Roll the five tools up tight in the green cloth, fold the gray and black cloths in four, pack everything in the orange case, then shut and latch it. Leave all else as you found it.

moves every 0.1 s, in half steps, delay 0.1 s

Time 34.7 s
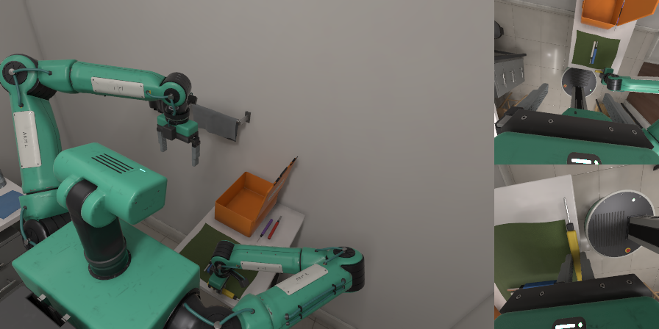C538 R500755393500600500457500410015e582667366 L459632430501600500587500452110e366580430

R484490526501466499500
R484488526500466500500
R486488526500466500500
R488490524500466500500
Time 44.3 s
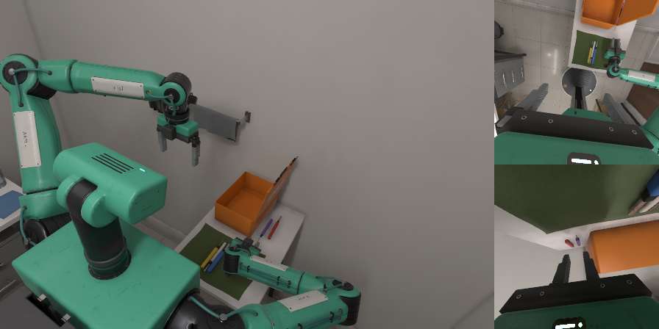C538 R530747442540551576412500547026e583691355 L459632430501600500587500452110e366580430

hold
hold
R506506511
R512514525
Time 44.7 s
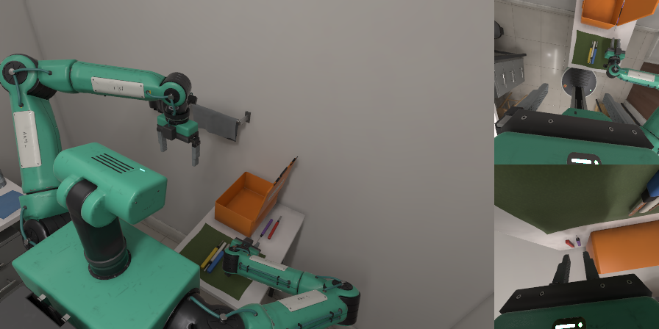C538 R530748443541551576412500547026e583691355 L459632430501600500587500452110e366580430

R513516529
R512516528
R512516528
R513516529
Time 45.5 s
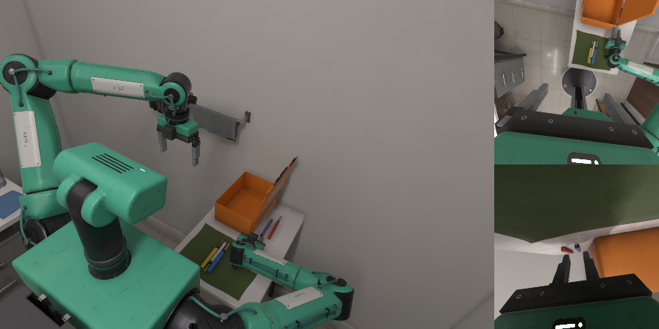C538 R537755456541551576412500548026e580693359 L459632430501600500587500452110e366580430

R506506514
R506506514
R507506515
R509504514e496492513
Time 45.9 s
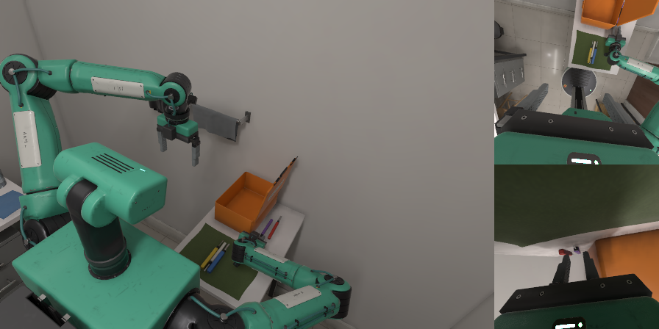C538 R538757460541551576412500548026e579693360 L459632430501600500587500452110e366580430

R504502507e499494507
hold
hold
hold
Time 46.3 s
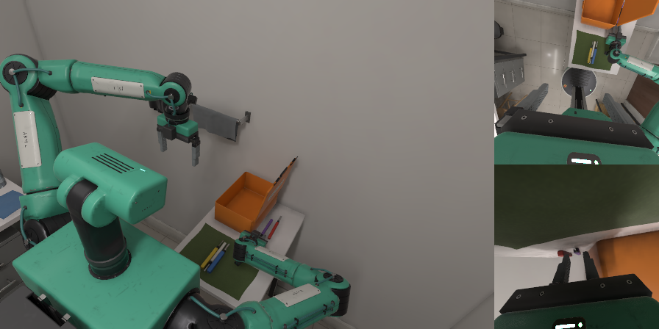C538 R539758461541551576412500547026e579693361 L459632430501600500587500452110e366580430

R500498500
R502500504
R503502506
R502502504
R500502506
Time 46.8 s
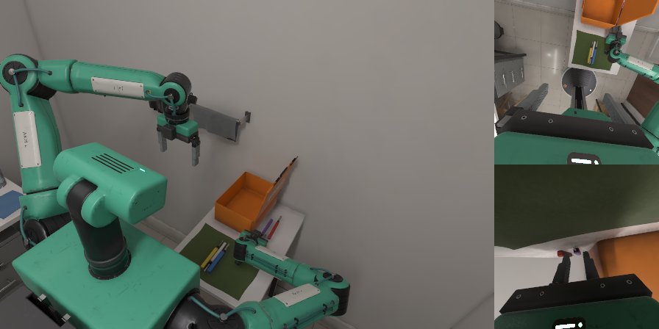C538 R540759462541551576412500548026e578693362 L459632430501600500587500452110e366580430

R502502507
R503502506497500500500
R504502504
R503502506
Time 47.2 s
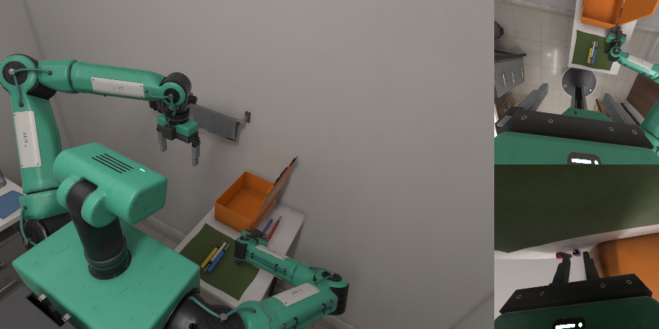C538 R541760464541552575412500548026e578693362 L459632430501600500587500452110e366580430

R502502504
R503502506500500500497
R503502506
R503502506
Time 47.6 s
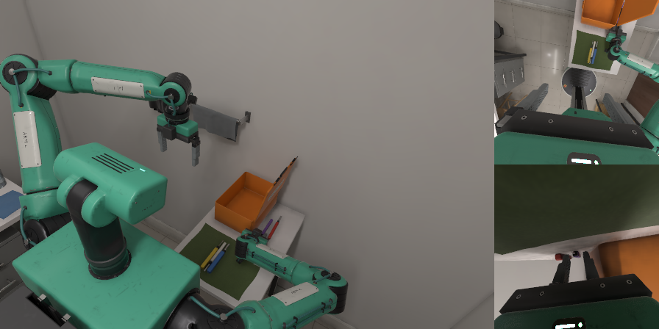C538 R541760466541552575412501548026e577693363 L459632430501600500587500452110e366580430

R503502506
hold
R500498500
hold
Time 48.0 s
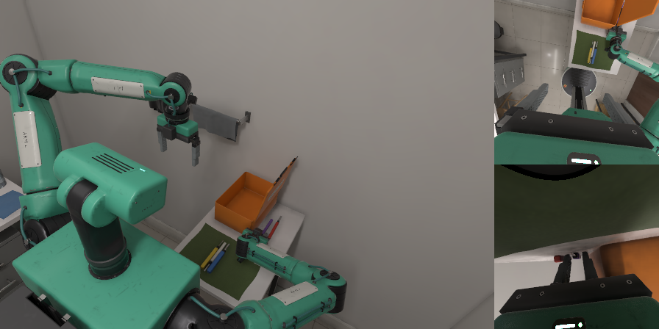C538 R542761467541552575412500548023e577694364 L459632430501600500587500452110e366580430

hold
R499498499500500500477
hold
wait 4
R498494493503500500500
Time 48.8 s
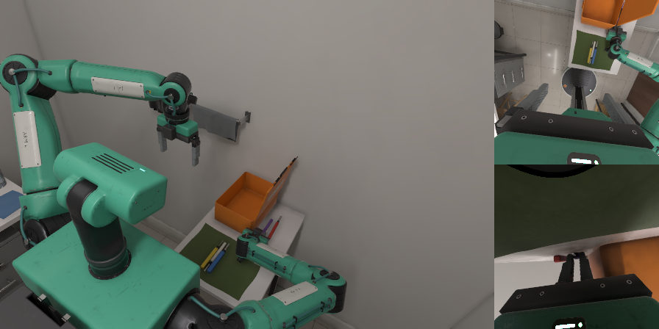C538 R542761467541552575412500547012e577693364 L459632430501600500587500452110e366580430

R497488489
R497486489
R493486487
R485484472
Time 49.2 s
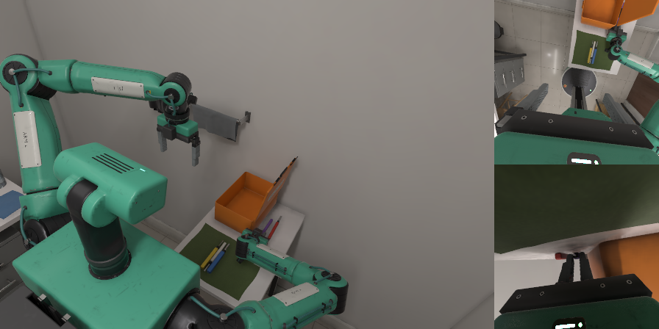C538 R542760465541552575412500547012e578693363 L459632430501600500587500452110e366580430

R478480457
R473478450
R472478448501500499500
R473480450
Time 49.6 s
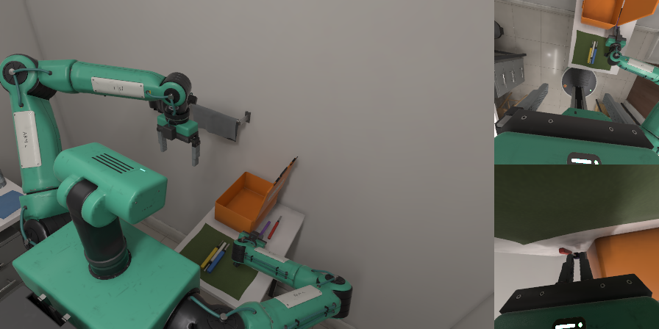C538 R537756457541552575412500547012e580693359 L459632430501600500587500452110e366580430

R472482448e507496490
R469484443
R465488439
R460492434
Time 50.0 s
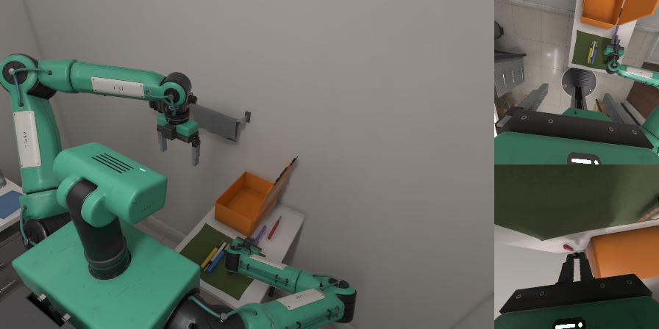C538 R531752446541551576412500547012e582693356 L459632430501600500587500452110e366580430

R460492434
R460494434
R460492440
R454496459e485518516
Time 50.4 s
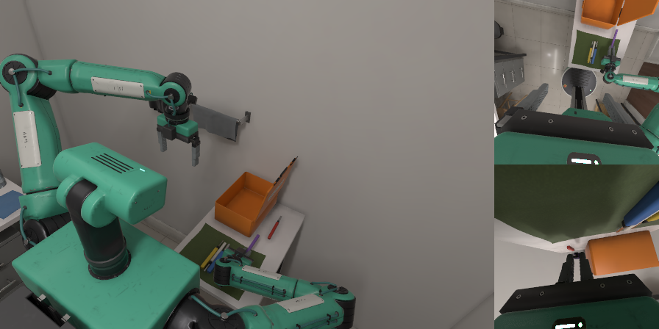C538 R522750431541551576412500547012e581697353 L459632430501600500587500452110e366580430

R447498480
R445500491
R443500493
R443498490
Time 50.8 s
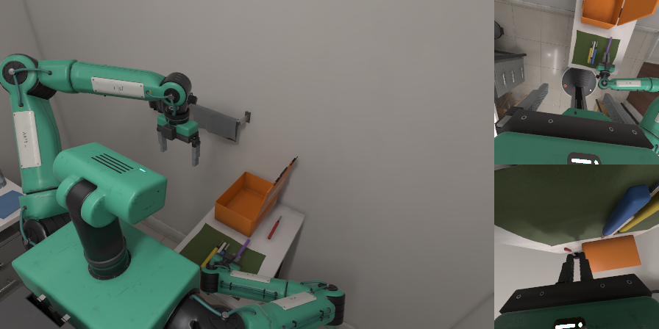C538 R512750425541551576412500547012e576702359 L459632430500600500587500452110e366580430

R445498491
R453502500
R461506509
R463508512
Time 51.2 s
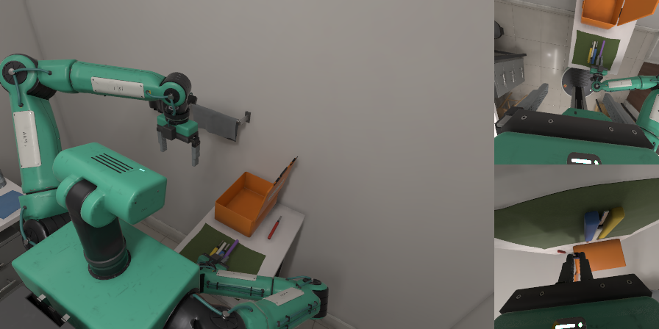C538 R500750424541551576412500547012e567708366 L459632430501600500587500452110e366580430

R463508512
R463508512
R468508511
R479504505
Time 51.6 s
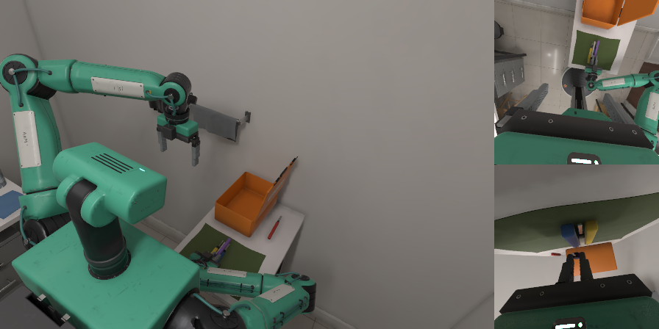C538 R492752428541551576412500547012e560712371 L459632430501600500587500452110e366580430

hold
hold
hold
hold
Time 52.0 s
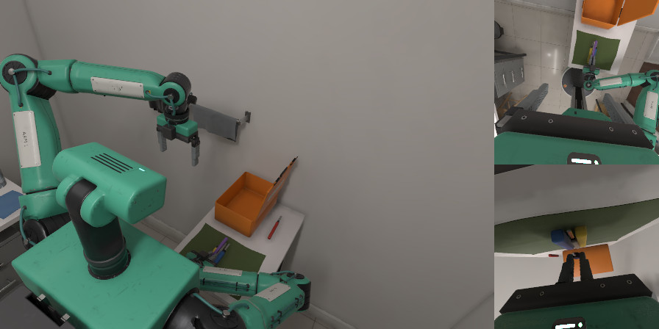C538 R489753428541551576412500547012e557713372 L459632430501600500587500452110e366580430

hold
R500502497
R498504496
R497506497499500501500
R497506497
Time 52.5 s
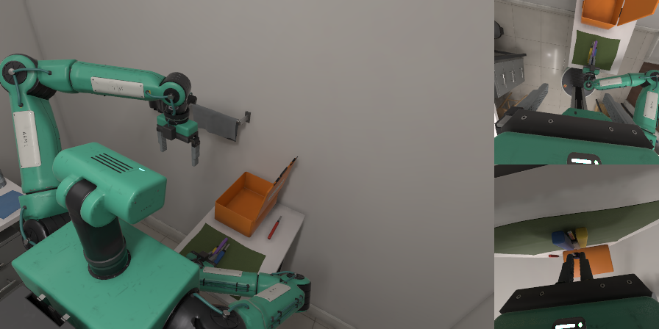C538 R489754428541551576412500547012e557713372 L459632430501600500587500452110e366580430

R498506496
R497506494
R497504497
R499504499
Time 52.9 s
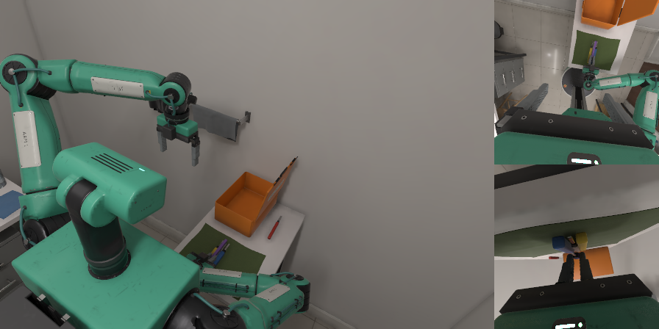C538 R489756428540552575412500547012e557714372 L459632430501600500587500452110e366580430

hold
R501502499
R501504499
R500504497
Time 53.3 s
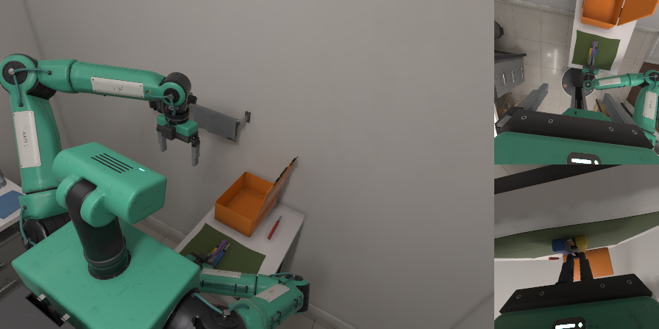C538 R489756428540552575412500547012e557715372 L459632430501600500587500452110e366580430

R500498497
hold
hold
hold
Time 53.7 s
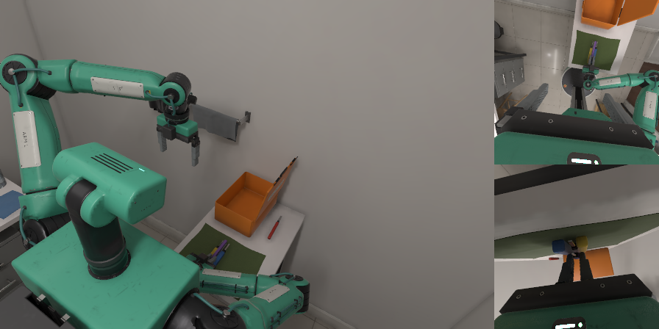C538 R489757428540552575412500547012e557715371 L459632430501600500587500452110e366580430

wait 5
R500498497501500501510
hold
hold
R499498499
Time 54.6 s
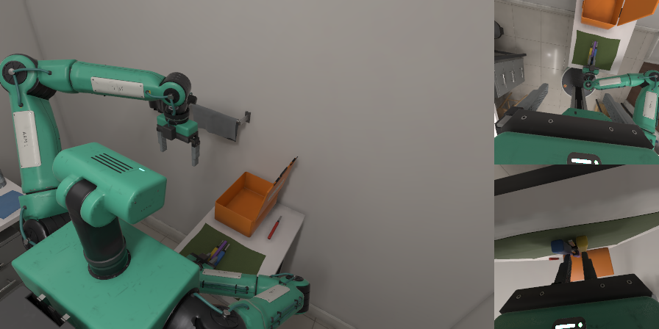C538 R489757428540552576412499547022e557715371 L459632430501600500587500452110e366580430

hold
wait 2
R500488497501502499503
R501476496500502497504
R501472496
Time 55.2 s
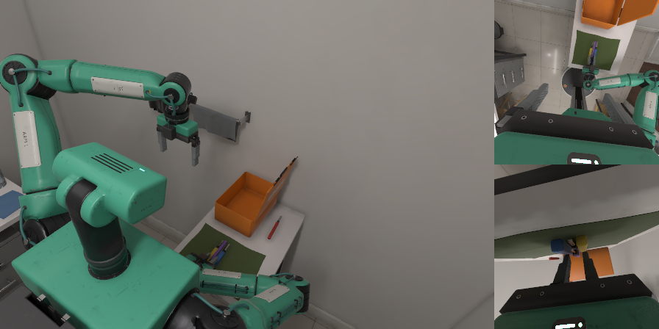C538 R489756428541551576412499548025e556715372 L459632430501600500587500452110e366580430

R507476496
R530482495
R552486495
R564490494
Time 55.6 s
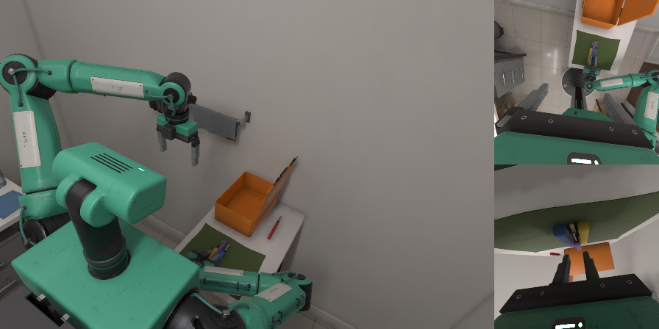C538 R491751427541551575412501548026e559712371 L458632430501600500587500452110e366580430

R566492494500500500503
R566490494
R565492496
R562496510499498501500
